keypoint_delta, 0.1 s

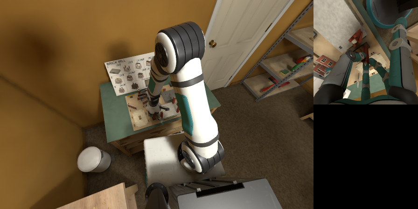R -22 813 404, 0 100 0, -94 0 -33, 12, tips 0 -13 146, 98 -32 141, 8 13 146, -8 12 146, -102 -33 138. Base. Camera 920, 0 86 51, 100 0 0

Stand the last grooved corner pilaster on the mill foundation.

R500500500488500496511500504t500514491i502499499m494489493r507488493l502501501 B500500500
